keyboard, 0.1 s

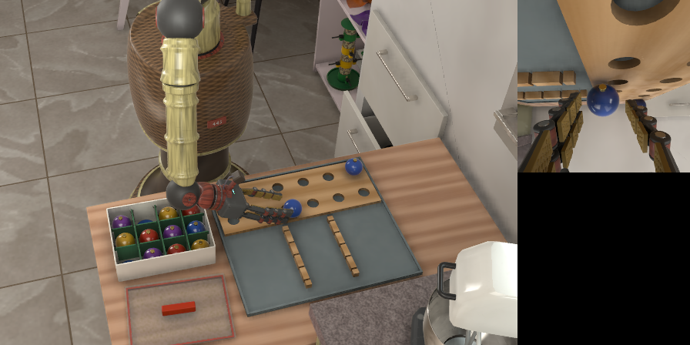R 93 1493 1282, 85 45 26, -30 1 95, 57. Base. Camera 1557, 2 73 68, 100 -3 0

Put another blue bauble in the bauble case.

> d6 f4 w2 l1
